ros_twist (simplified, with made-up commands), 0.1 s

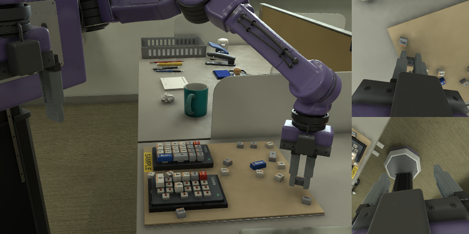R 387 -174 270, 0 0 -100, 0 -100 0, 94. L 652 260 42, 2 -8 -100, -98 -21 0, 17. Base. Camera 794 -404 466, -52 75 -40, 82 57 -1

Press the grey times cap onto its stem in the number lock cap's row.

right_twist: {linear: {x: 0.000, y: 0.000, z: 0.000}, angular: {x: 0.00, y: 0.00, z: 0.00}}
right_gripper: {position: 0.094}
left_twist: {linear: {x: -0.125, y: -0.100, z: 0.045}, angular: {x: 0.01, y: -0.01, z: 1.49}}
left_gripper: {position: 0.015}
cmd_vel: {linear: {x: 0.000, y: 0.000}, angular: {z: 0.00}}
